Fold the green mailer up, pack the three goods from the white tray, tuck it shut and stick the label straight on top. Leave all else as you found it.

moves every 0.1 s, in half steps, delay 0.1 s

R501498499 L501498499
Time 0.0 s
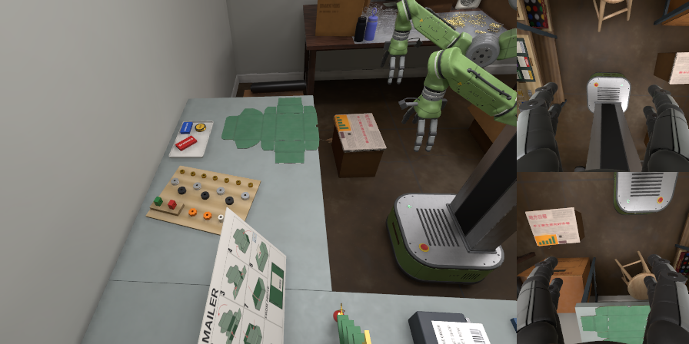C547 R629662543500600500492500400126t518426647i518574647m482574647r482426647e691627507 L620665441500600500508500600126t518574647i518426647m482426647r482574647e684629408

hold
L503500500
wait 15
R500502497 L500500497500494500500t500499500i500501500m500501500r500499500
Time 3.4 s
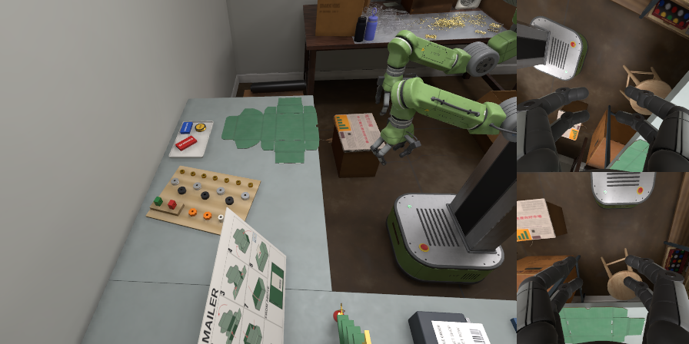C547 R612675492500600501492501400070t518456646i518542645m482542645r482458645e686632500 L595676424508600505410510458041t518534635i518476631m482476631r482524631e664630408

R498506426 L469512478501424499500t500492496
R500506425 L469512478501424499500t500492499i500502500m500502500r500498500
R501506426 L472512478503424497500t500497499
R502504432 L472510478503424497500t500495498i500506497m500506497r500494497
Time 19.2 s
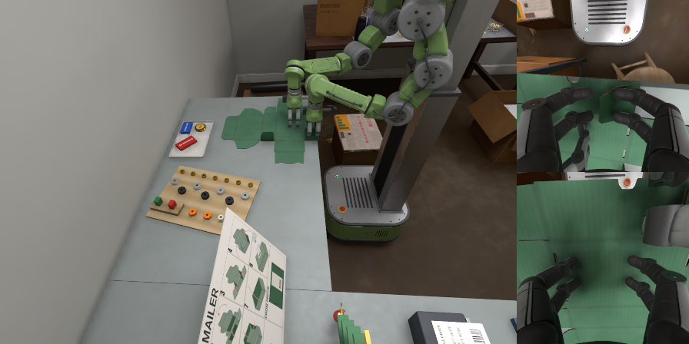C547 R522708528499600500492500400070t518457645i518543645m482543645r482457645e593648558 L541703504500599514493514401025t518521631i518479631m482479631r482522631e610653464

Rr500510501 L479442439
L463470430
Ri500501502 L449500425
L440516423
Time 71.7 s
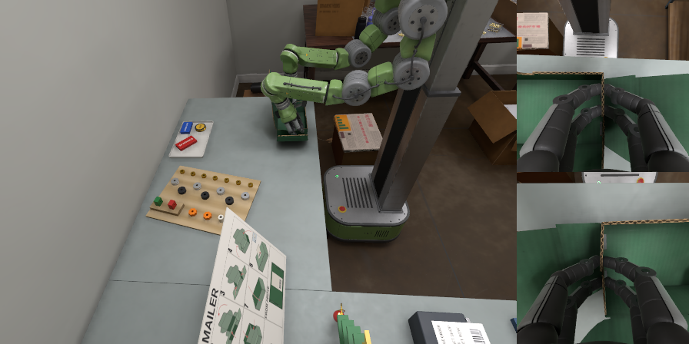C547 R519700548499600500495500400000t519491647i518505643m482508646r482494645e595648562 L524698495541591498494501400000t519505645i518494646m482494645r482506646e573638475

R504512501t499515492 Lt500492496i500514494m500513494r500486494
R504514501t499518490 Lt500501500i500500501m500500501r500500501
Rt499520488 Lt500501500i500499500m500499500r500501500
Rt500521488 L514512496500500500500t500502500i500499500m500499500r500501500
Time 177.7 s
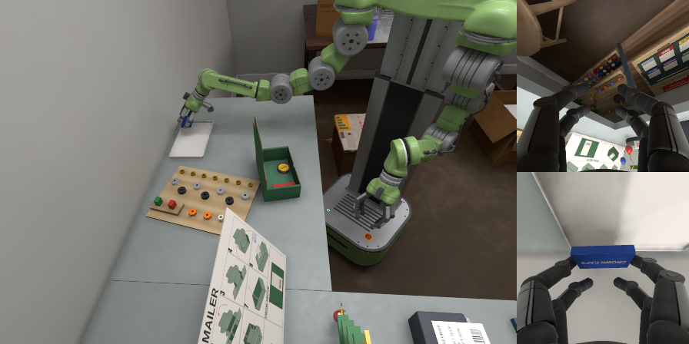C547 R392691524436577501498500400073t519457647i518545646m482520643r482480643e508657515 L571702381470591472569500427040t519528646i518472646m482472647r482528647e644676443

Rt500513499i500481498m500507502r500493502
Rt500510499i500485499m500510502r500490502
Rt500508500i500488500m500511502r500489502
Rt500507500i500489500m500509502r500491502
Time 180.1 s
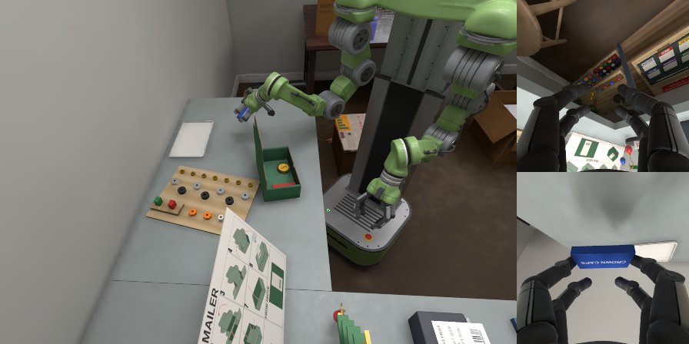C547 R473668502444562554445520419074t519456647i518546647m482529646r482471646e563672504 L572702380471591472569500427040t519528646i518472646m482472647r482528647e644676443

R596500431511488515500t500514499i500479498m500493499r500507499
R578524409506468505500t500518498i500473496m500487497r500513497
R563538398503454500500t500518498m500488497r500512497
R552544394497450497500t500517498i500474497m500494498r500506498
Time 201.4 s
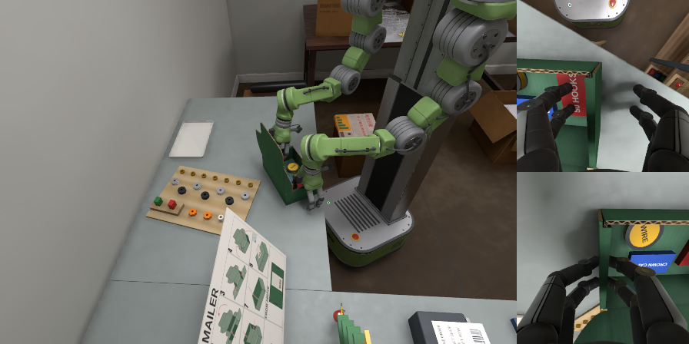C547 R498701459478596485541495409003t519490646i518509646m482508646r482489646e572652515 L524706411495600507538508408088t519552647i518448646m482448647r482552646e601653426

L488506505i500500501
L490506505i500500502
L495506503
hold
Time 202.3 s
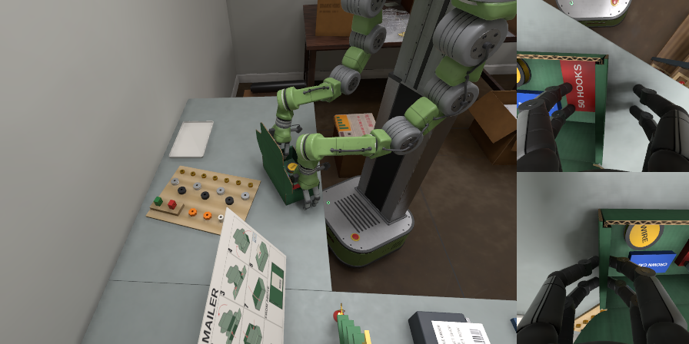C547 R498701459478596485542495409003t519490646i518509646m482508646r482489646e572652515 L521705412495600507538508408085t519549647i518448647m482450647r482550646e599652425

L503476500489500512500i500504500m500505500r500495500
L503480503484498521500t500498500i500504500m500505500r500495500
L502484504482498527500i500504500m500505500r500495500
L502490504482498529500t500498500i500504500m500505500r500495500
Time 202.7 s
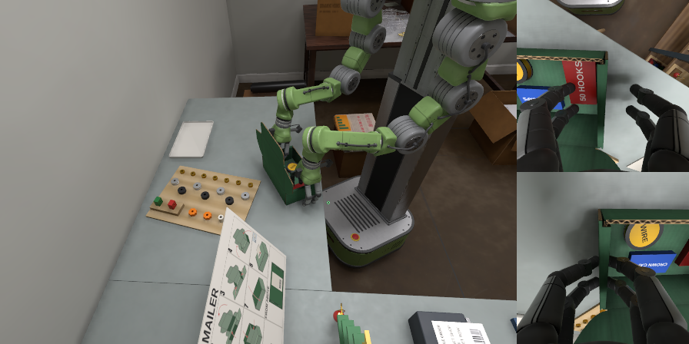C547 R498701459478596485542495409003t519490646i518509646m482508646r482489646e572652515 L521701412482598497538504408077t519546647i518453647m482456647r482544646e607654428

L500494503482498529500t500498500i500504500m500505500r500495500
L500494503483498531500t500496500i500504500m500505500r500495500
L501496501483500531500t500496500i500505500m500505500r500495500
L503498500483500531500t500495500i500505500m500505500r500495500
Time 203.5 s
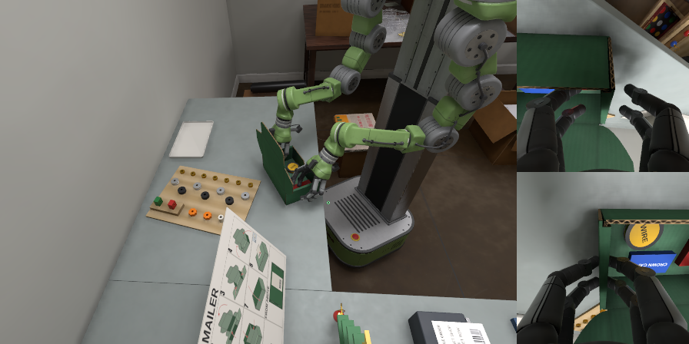C547 R498701459478596485542495409003t519490646i518509646m482508646r482489646e572652515 L520700412441577475539500408058t519537647i518463647m482467647r482533646e633658431

L503502500491500519500t500495500i500505500m500505500r500495500
Lt500495500i500505500m500505500r500495500
L501500501t500495500i500506500m500505500r500495500
Lt500495500i500506500m500505500r500495500
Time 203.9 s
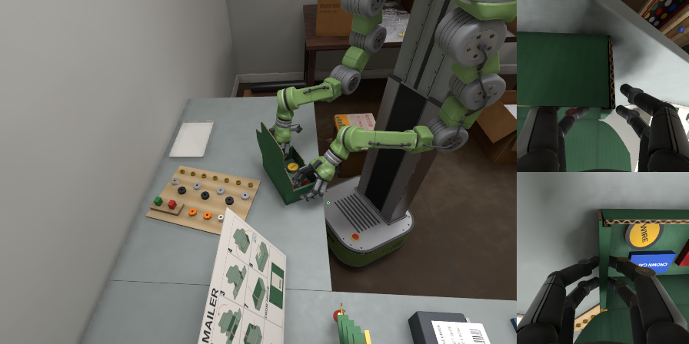C547 R498701459478596485542495409003t519490646i518509646m482508646r482489646e572652515 L520700411435571472539500408046t519531647i518469647m482472647r482527646e637658431

Lt500495500i500506500m500505500r500495500
Lt500495500i500506500m500505500r500495500
Lt500495500i500506500m500505500r500495500
Lt500495500i500506500m500505500r500495500
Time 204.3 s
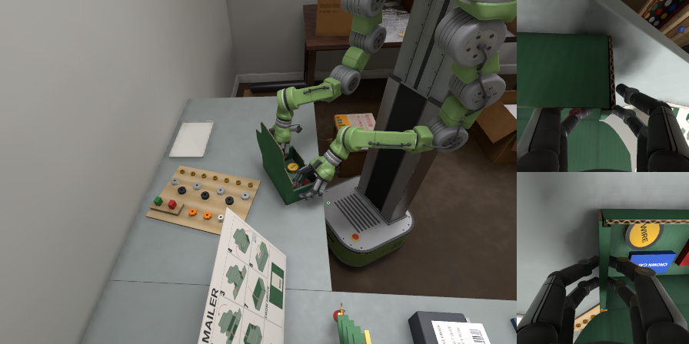C547 R498701459478596485542495409003t519490646i518509646m482508646r482489646e572652515 L520700411435571472539500408033t519525647i518476647m482478647r482522646e637658431

Lt500495500i500506500m500505500r500495500
Lt500495500i500506500m500505500r500495500
Lt500495500i500506500m500505500r500495500
Lt500495500i500506500m500505500r500495500
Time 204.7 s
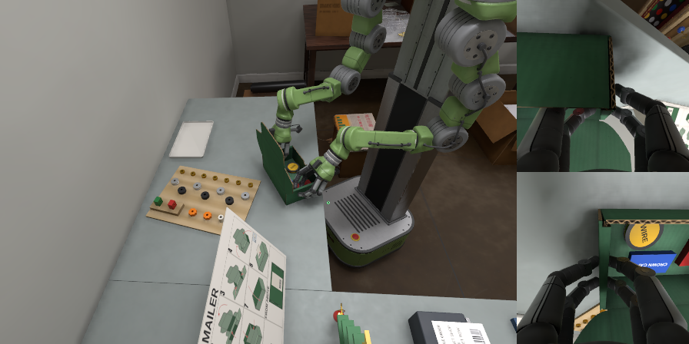C547 R498701459478596485542495409003t519490646i518509646m482508646r482489646e572652515 L520700411435571472539500408020t519518647i518482647m482483647r482516647e637658431

Lt500495500i500506500m500505500r500495500
Lt500495500i500506500m500505500r500495500
Lt500495500i500506500m500505500r500495500
Lt500495500i500506500m500505500r500500499
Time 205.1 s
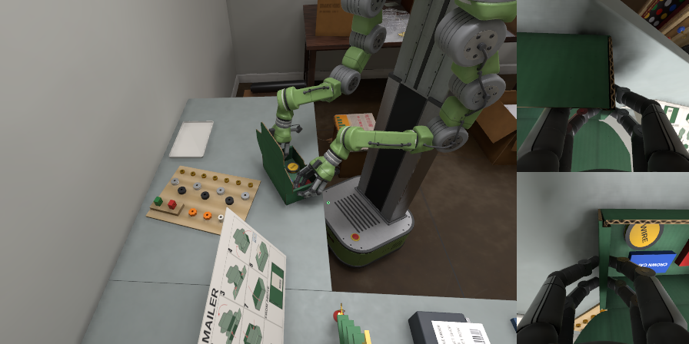C547 R498701459478596485542495409003t519490646i518509646m482508646r482489646e572652515 L520700411435571472539500408009t519513647i518488647m482489647r482513647e637658431

Lt500499500i500503499m500502499r500498499
Lt500491496i500514493m500513494r500485494
Lt500483491i500525486m500524487r500473487
Lt500477487i500531480m500531481r500467481
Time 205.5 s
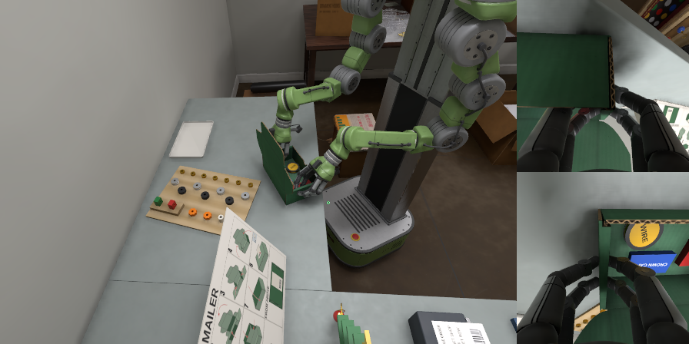C547 R498701459478596485542495409003t519490646i518509646m482508646r482489646e572652515 L520700411435571472539500408004t519511646i518491647m482491646r482511646e637658431

Lt500479488
Li500530481r500469482
R501494501498500496500 L501492501500500497500
R501492501499500492500 L500486503499500492500
R500488503499500486500 L499476504500500484500
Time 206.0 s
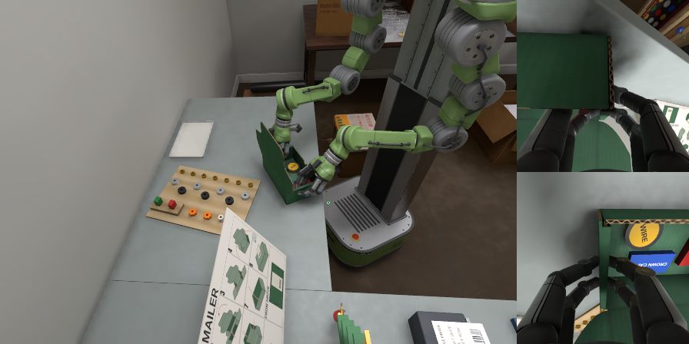C547 R498700459481597485541494409003t519490646i518509646m482508646r482489646e571651514 L520699412437572472539498408003t519510646i518491646m482491646r482510646e636658431

R499486504500500479500 L499470504502500480500
R499486504500500476500 L496466504501500474500
R502486504500500473500 L495466506501500472500
R503486505501500472500 L498466506501500472500
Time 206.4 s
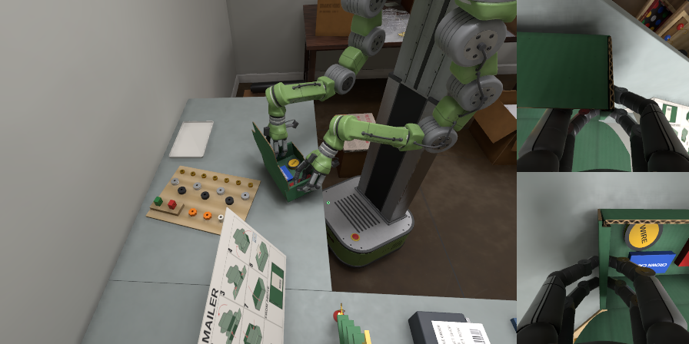C547 R498698460498599485540487409003t519490646i518509646m482508646r482489646e564647511 L519693412450582473538492408003t519510646i518491646m482491646r482510646e626657430

R503486505501500472500 L498466506501500472500
R503488505500500476500 L498468506500500473500
R503490505499498477500 L496472504500500476500
R503492505500500479500 L496476504501500477500
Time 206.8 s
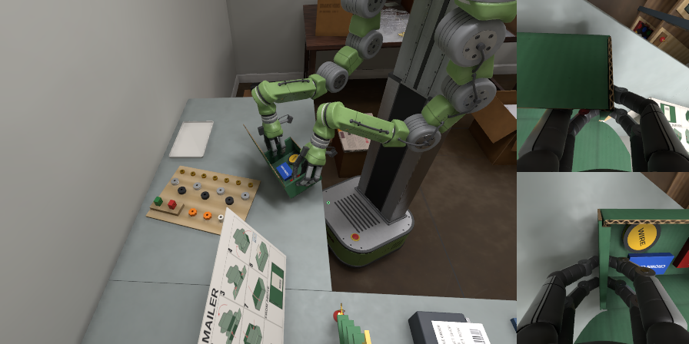C547 R499696461517597485537480409003t519490646i518509646m482508646r482489646e556642508 L519687413467590473536485408003t519510646i518491646m482491646r482510646e613654430

R503494503500500482500 L498480506502500480500
R504496501499500489500 L500488503499500489500
R503496500 L501494501
hold
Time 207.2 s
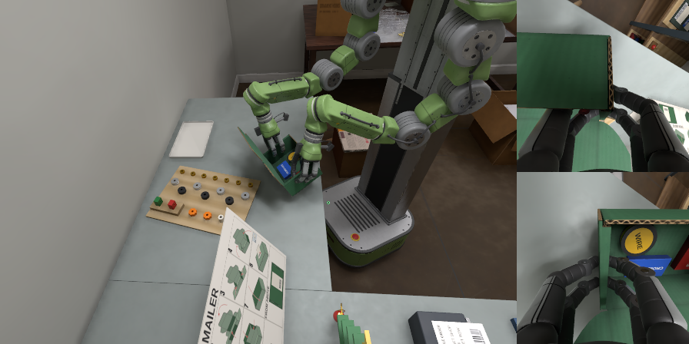C547 R500695461526595485534476409003t519490646i518509646m482508646r482489646e552640506 L518685414475593473534482408003t519510646i518491646m482491646r482510646e607652430

hold
R504500504489502501500 L501482508489502501500
R508504509477506501500e523524526 L498466517476506500500
R511506512469508505500t500521489i500470483r500531483e537534533 L499460523470508503500e501488511
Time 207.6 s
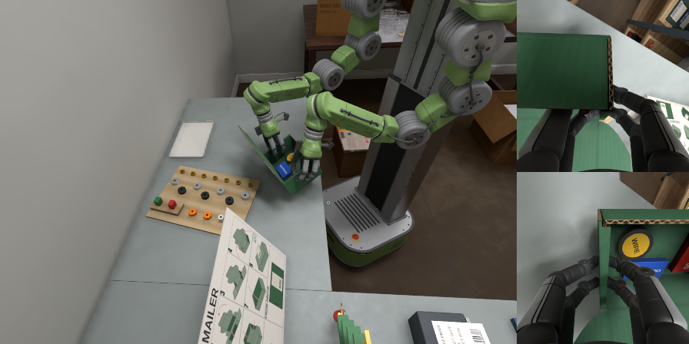C547 R500696462525594477533469411003t519490646i518509646m482508646r482489646e554642509 L518681415474590466532475409003t519510646i518491646m482491646r482510646e607651431

R511508512468508509500 L502464525469508507500
R509506508474506509500 L505474521474506509500
R507506504482504508500 L506484514482504508500
R503502500491504508500 L504494504493502507500
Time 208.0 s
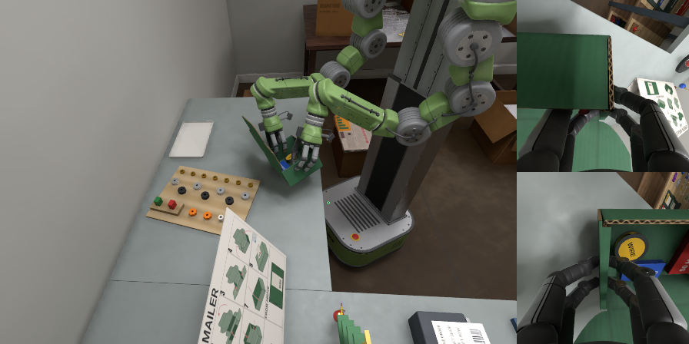C547 R502697463518589458531455417003t519490646i518509646m482508646r482489646e563647515 L519675419468581451530459414003t519510646i518491646m482491646r482510646e609650433

R501500499500502506500 L503506497502502507500
R497496495512500511500 L503524487510500509500
R492496491521498516500 L504540480519498514500
R492498488525498523500 L507554477525498523500
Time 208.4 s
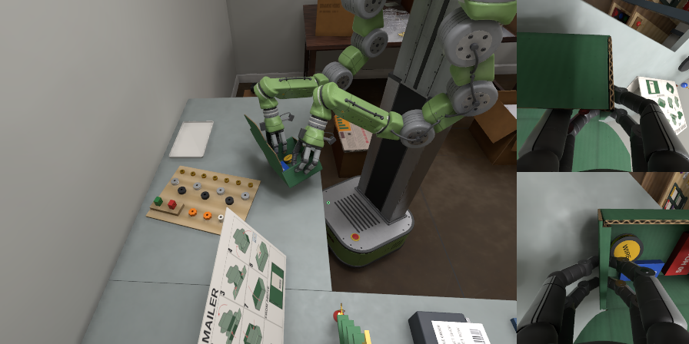C547 R500697462511593465534463414003t519490646i518509646m482508646r482489646e564648514 L519680417462581456533468411003t519510646i518491646m482491646r482510646e615653431

R494500486524498527500 L510562477526498525500
R496502486522498530500 L510562480523500528500
R498506487517500529500 L508556485519500530500
R501508490513500528500 L505550488513500528500
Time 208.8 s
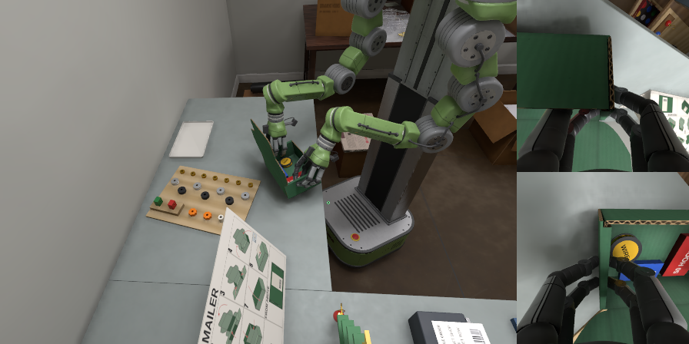C547 R498699460492598481540485410003t519490646i518509646m482508646r482489646e567650513 L519693413446578469538491408003t519510646i518491646m482491646r482510646e629657430

R502508494508500524500 L504542493508500524500
R503508497504500517500 L504528498505500518500
R501506499501500511500 L506518500502500513500
R501502499499500507500 L503508500
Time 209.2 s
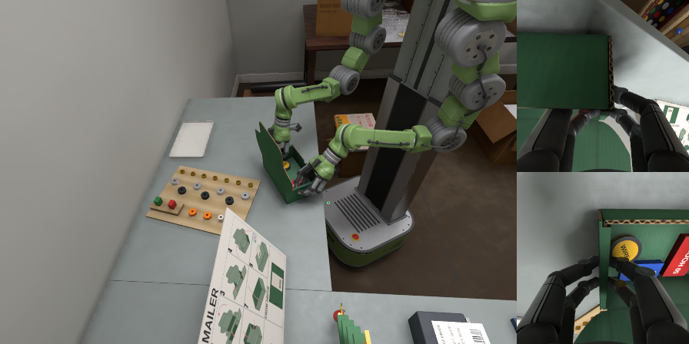C547 R498700459479597485542495409003t519490646i518509646m482508646r482489646e572652515 L520700412435571473539500408003t519510646i518491646m482491646r482510646e637658431

hold
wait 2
Rt500511495i500484493m500482491r500516493 Lt500489495i500516492m500516492r500483492
Rt500499500i500499500m500499500r500501500 Lt500501500i500501500m500501500r500499500
Ri500501500m500501500r500499500 Li500499500m500499500r500501500
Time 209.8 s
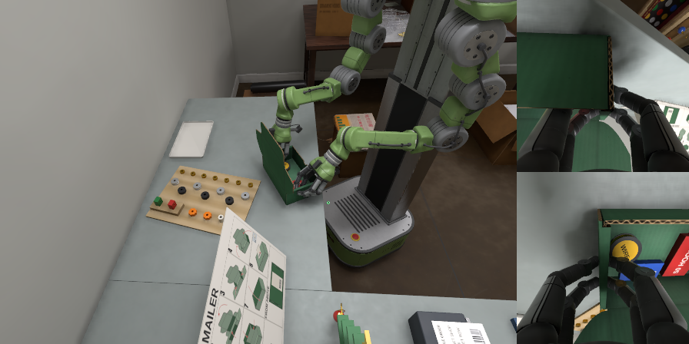C547 R498701459478596484542495409004t519489646i518509647m482508647r482488646e572652515 L520700411435571473539500408004t519511646i518491646m482491646r482511646e638658431

Rt500499500i500502500m500502500r500499500 Lt500501500i500499500m500499500r500501500
Rt500499499i500502499m500502499r500499499 Lt500501499i500498499m500498499r500501499
Rt500498499i500502499m500502499r500498499 Lt500502499i500498499m500498499r500502499
Rt500491499i500510499m500511499r500492499 Lt500509500i500489500m500490500r500509500
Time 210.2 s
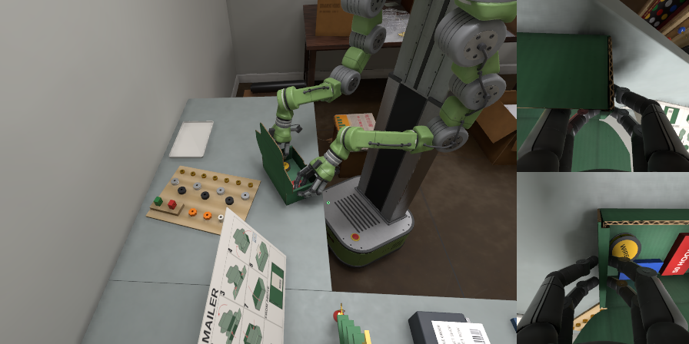C547 R498701459478596484542495409009t519486646i518512647m482511647r482486647e572652515 L520700411435571473539500408009t519514646i518488646m482488646r482513646e637658431

Rt500486501i500515500m500516500r500487500 L501498501t500515501i500484500m500485501r500515500
Ri500515500m500515500r500488500 Lt500512501m500486501
Li500491500r500508500
R501500501i500504500
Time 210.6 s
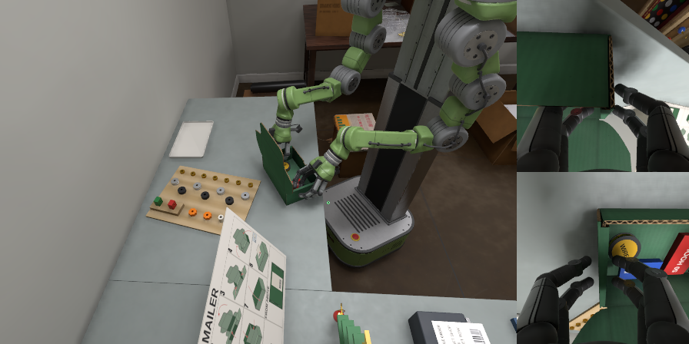C547 R498700459478596484542495409036t519473647i518525646m482525646r482474646e572652515 L520700412435571473539500408037t519527647i518474646m482475647r482526646e637658431

Lm500498500
hold
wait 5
R501492501 L501492501
R501480501 L501482501
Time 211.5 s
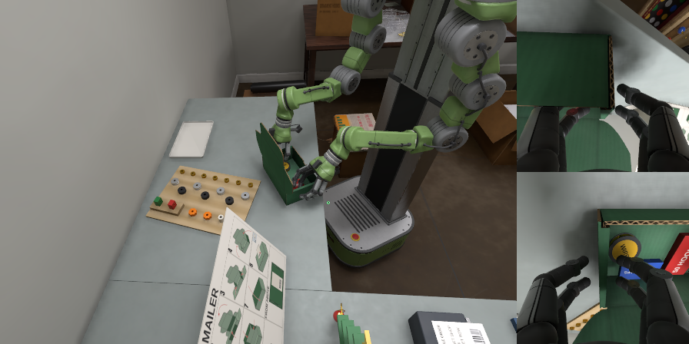C547 R498701459478596484542495409039t519472647i518528646m482528646r482472646e572652515 L520700412435571473539500408039t519528647i518472646m482472647r482528646e637658431

R501462501 L501468501
R501446501 L501454499
R499428504500492503500 L501442496499506499500
R494416513498476506500 L501430493500512494500
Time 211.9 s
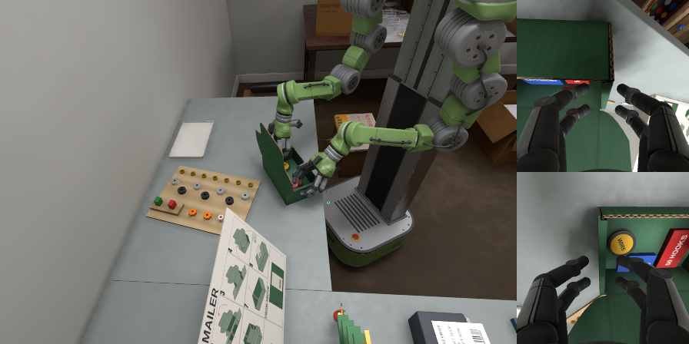C547 R498691459478596484542495410039t519472647i518528646m482528646r482472646e571649514 L520692411435571473538500408039t519528647i518472646m482472647r482528646e637657431

R491408522496462510500 L503424484502522486500
R486402528494450513500 L503422476501536477500
R483402531492444515500 L501422472503544473500
R482402532493444517500 L500422470501548472500
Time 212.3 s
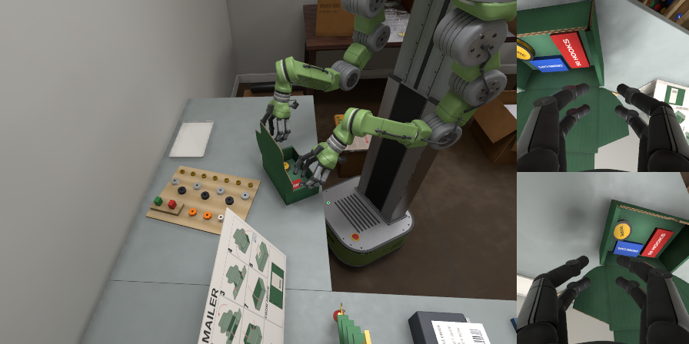C547 R495671464476593473568496427039t519472647i518528646m482528646r482472646e570645515 L520676408440579487518497402039t519528647i518472646m482472647r482528646e625654432

R487424526497456513500 L500424470501548472500
R494462513498478506500 L500422470502548470500
L501436477503536479500
R503500500500500500500 L501466490502518489500
